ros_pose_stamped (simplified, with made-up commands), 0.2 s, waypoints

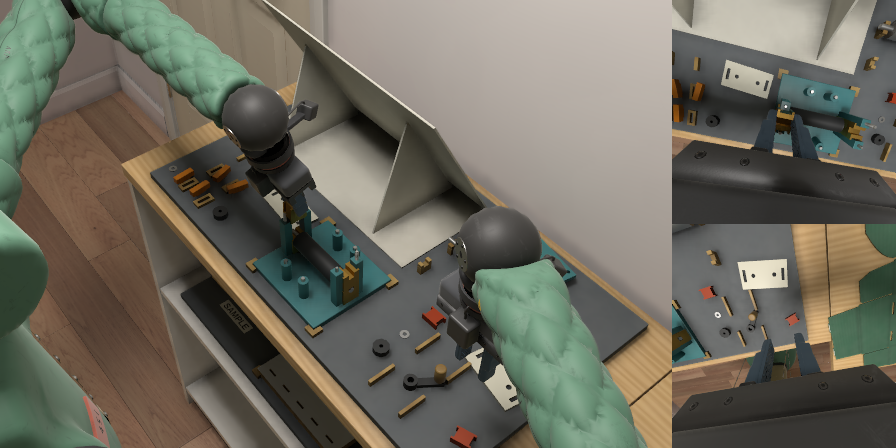R 575 -241 171, 0 0 -100, 5 -100 0, 30. L 564 155 129, 28 5 -96, 5 -100 -3, 21. Camera 109 -620 1033, 39 56 -73, 82 -57 -1
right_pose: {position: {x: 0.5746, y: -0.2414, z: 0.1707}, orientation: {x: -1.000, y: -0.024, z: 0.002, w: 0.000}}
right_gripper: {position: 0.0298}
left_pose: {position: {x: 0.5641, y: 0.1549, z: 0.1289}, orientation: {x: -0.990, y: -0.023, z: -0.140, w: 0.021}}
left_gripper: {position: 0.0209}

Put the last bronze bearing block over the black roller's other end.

right_pose: {position: {x: 0.5745, y: -0.2414, z: 0.1708}, orientation: {x: -1.000, y: -0.024, z: 0.001, w: -0.001}}
left_pose: {position: {x: 0.5622, y: 0.1564, z: 0.1246}, orientation: {x: -0.987, y: -0.025, z: -0.157, w: 0.008}}
left_gripper: {position: 0.0000}
